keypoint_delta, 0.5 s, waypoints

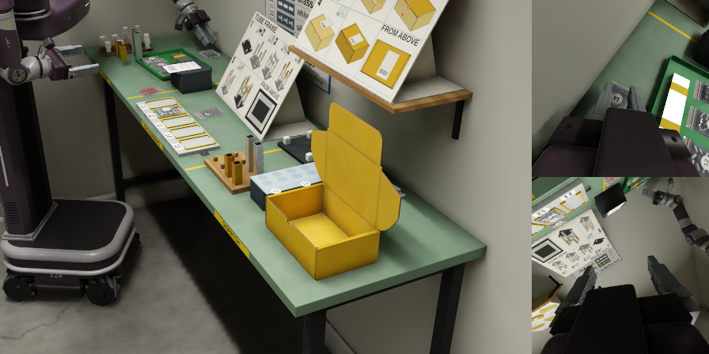R -536 669 1956, 75 7 66, -61 -31 73, 94. L -215 800 2557, 54 69 -48, -65 -2 -76, 30. Base. Camera 1658, 0 48 88, 100 0 0

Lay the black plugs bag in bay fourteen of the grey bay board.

R500500500 L484489448559510548501514659 B500500500
